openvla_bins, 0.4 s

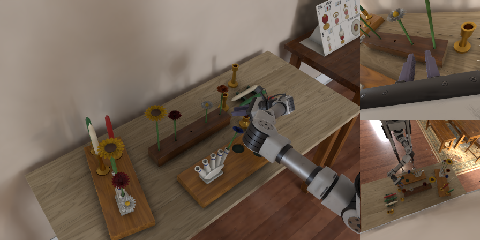R 247 -37 1520, -82 11 56, 39 -61 69, 22. Base. Camera 1202, -1 -70 -72

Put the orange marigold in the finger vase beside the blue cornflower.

126 113 146 135 130 119 50 128 128 128
